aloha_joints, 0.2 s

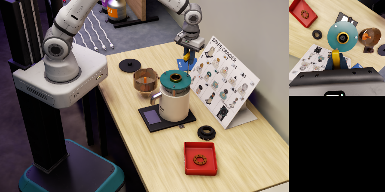R joints -34 30 97 0 53 127, 519 309 298, 0 0 -100, -100 5 0, 16. Torso joints 574. Base. Camera 1201 -1017 1343, -43 63 -64, 82 57 0
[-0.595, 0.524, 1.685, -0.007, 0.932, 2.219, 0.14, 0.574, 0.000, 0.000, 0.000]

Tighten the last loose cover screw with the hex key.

[-0.596, 0.514, 1.689, -0.006, 0.928, 2.185, 0.00, 0.574, 0.000, 0.000, 0.000]
